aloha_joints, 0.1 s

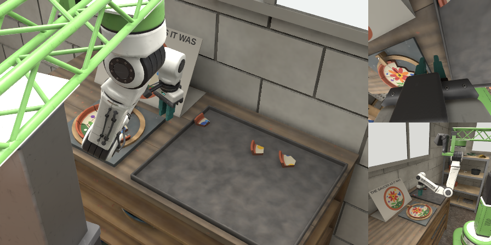R joints -86 23 83 117 -18 -115 18, 689 82 945, 5 12 -99, -39 -91 -13, 22. Torso joints 593. Base. Camera -504 -438 1970, 72 27 -63, 36 -93 1
[-1.501, 0.409, 1.444, 2.035, -0.318, -2.014, 0.309, 0.24, 0.593, 0.000, 0.000, 0.000]

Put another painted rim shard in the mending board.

[-1.223, 0.478, 1.289, 1.894, -0.407, -1.975, 0.134, 0.24, 0.594, 0.000, 0.000, 0.000]
